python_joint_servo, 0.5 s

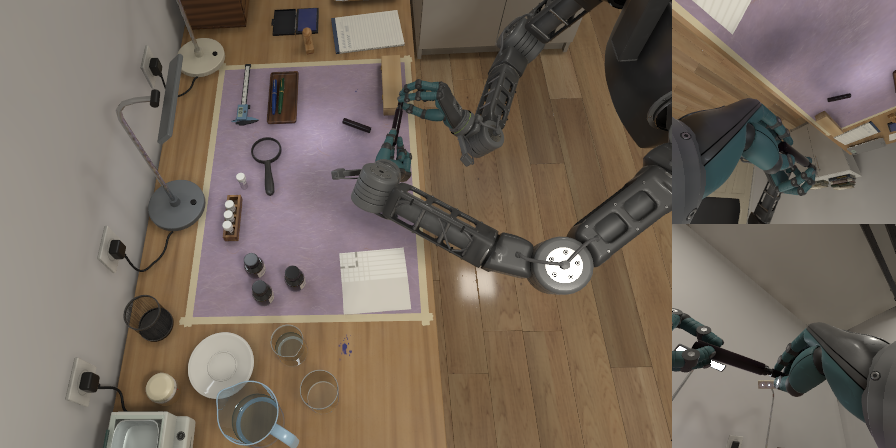R joints 27 14 -68 99 -95 -85 101, 532 -23 254, 98 -19 0, -4 -21 98, 8, tips 15 34 124, 23 54 126, 7 58 124, -10 43 56. L joints 68 39 -63 75 123 -87 120, 560 85 253, -19 -98 -1, 26 -6 96, 12, tips 15 -31 125, 24 -58 125, 6 -58 125, -10 -40 62. Torso joints 375. Base. Camera 624 814 1243, 6 -47 -88, -100 0 -7
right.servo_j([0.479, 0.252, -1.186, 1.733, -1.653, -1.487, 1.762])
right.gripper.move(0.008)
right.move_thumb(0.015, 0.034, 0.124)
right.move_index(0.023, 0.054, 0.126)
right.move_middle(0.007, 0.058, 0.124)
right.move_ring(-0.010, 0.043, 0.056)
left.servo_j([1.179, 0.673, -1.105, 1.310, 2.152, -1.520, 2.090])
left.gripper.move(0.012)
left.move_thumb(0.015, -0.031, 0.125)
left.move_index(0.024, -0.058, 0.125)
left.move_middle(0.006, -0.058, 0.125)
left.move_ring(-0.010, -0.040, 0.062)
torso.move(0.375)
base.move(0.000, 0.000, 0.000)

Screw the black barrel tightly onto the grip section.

right.servo_j([0.479, 0.253, -1.185, 1.735, -1.652, -1.486, 1.762])
right.gripper.move(0.000)
right.move_thumb(0.020, 0.048, 0.120)
right.move_index(0.021, 0.046, 0.123)
right.move_middle(0.006, 0.054, 0.122)
left.servo_j([0.875, 0.877, -0.916, 1.701, 1.956, -0.868, 1.382])
left.gripper.move(0.000)
left.move_thumb(0.016, -0.035, 0.123)
left.move_index(0.024, -0.056, 0.125)
left.move_middle(0.006, -0.056, 0.124)
left.move_ring(-0.010, -0.041, 0.061)
